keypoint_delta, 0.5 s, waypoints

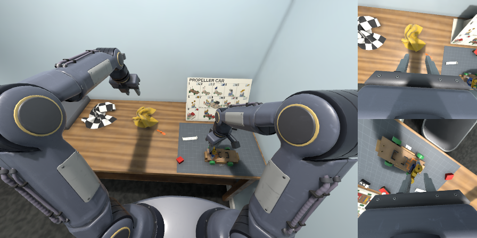R 179 588 341, -1 100 1, -85 0 -53, 33. L -225 397 529, 2 91 41, 100 0 -5, 43. Base. Camera 728, 0 75 67, 100 0 0

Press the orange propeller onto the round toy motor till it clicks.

R486482616438495540519502491 L500500500
